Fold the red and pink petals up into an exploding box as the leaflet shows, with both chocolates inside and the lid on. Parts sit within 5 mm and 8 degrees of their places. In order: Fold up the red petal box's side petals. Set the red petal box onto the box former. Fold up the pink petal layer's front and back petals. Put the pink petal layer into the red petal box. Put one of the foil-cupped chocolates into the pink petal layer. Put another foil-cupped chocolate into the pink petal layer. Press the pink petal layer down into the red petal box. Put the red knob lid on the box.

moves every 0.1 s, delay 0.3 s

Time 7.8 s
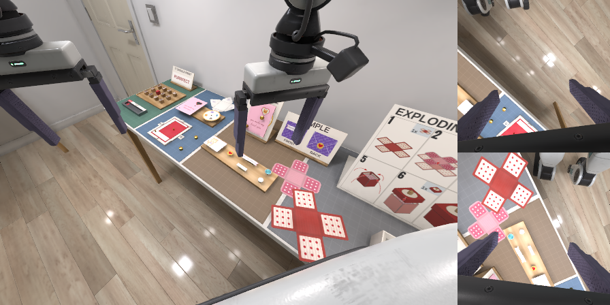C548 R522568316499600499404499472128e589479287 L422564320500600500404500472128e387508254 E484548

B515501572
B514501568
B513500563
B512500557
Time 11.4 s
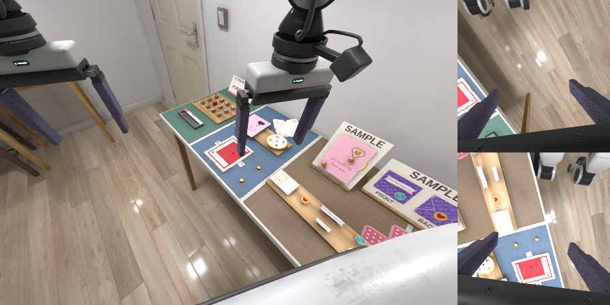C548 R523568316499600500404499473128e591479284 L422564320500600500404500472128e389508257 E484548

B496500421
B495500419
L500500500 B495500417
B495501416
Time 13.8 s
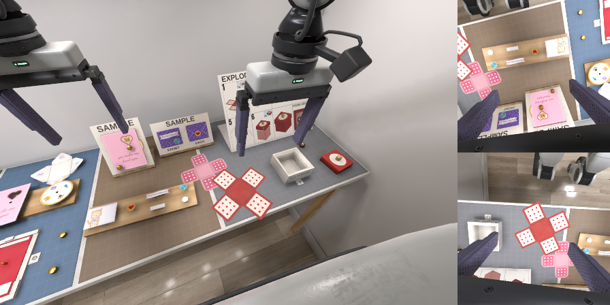C548 R523568316499600500404499473128e590479286 L422564320500600500404500472128e387508255 E484548

hold
hold
hold
R512507498e514509501 L499501510499495500500
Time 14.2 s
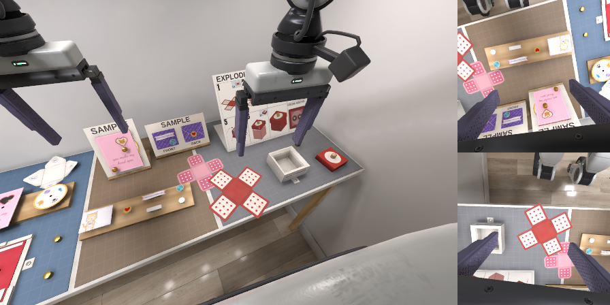C548 R523568316499600500404499473128e589479287 L422564320500600500404500472128e387508254 E484548

R526515496 L497502519499488501500
R539522495 L498503522497478502500
R546525494 L498502519496468502500
R550527492 L498502516496463501500
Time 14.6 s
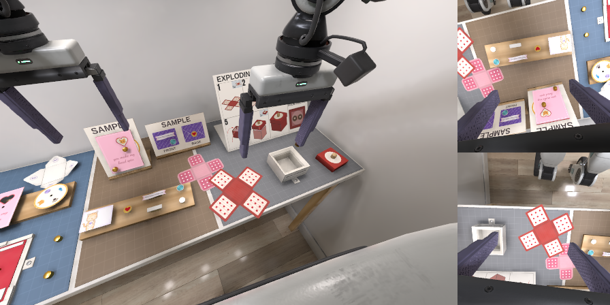C548 R530572315499600500404499473128e595482286 L421564325499600498408499460128e390508257 E484548

R552528492 L499502515496462501500
R553529492 L499502514495462500500
R551528493 L500501512495464499500
R538521494 L500501509497473499500
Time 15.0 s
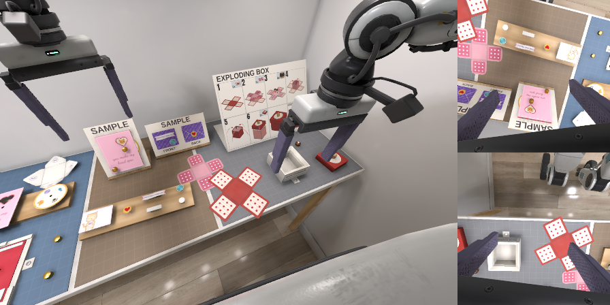C548 R552584312498600500404498473128e615495279 L421565332501600491443493418128e399508266 E484548

R524513496 L500501506499483499500
R519509497e512532489 L499500504499487500500
R518509498e509519487 L500500504499488500500
R518510498e504497485 L501501505499488499500
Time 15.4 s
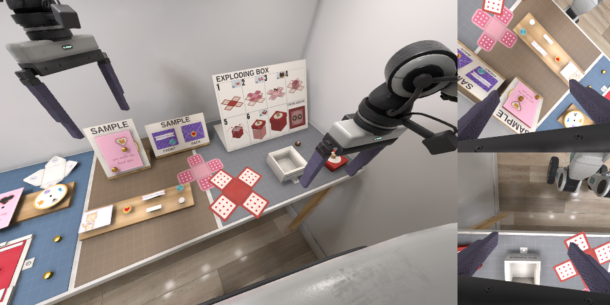C548 R565592310498600500404498473128e630518270 L421565336506599488475490404128e404510271 E484548

R520510497e500474481 L500501505499487499500
R527514495e498466475 L500501507498478498500
R535519494e496468472 L501501511497468497500
R533516495 L501501513497463496500
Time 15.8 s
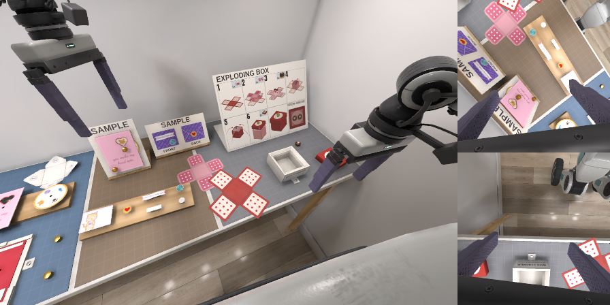C548 R573596309499600500404499473128e632518263 L421566338510599487494488401128e406511272 E484548

R523510496 L501501514498462496500
R500501500500502500500 L500501515499463495500
R480494504500504500500 L500501516499463495500
R470496506500512499500 L500501515500467496500
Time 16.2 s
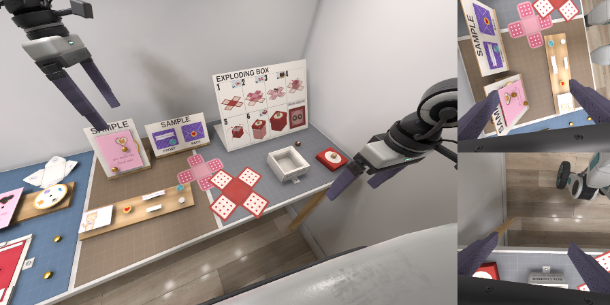C548 R586603307499600500404499474128e631507253 L421566344522597493549482415128e409513275 E484548

R468501507499520499500 L500501513500472497500e489496492
R468504507500524500500 L500500513501474496500
R472505507500526500500e497585532 L499500514501474496500
R473505506500527500500e487582530 L498501514501474497500
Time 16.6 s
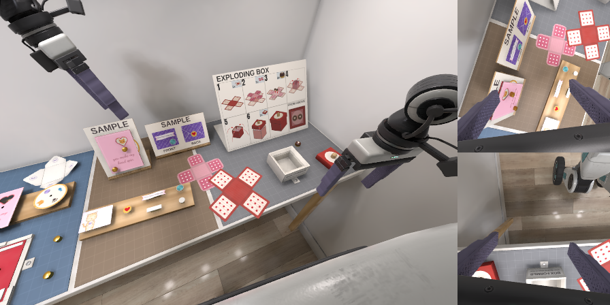C548 R573602309500600500400500495128e633519263 L421567350529596505582478447128e405514273 E484548

R472504507500528500500e480561530 L498501515502473497500
R471505506500532500500e478538529 L498501518503471497500
R469506506500536500500e477522530 L497501520503472497500
R469506506500538500500e475520528 L497502520502482498500
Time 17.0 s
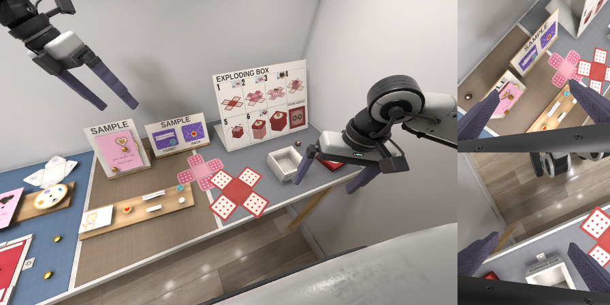C548 R561604312499600500407499536128e628551276 L420567356529594519595474483128e400513269 E484548

R470506507500539500500 L497502518501492499500
R470506507500539500500 L499502511500497500500
R470505506500538500500 L500501503500499500500
R470505506500538501500 L500500500
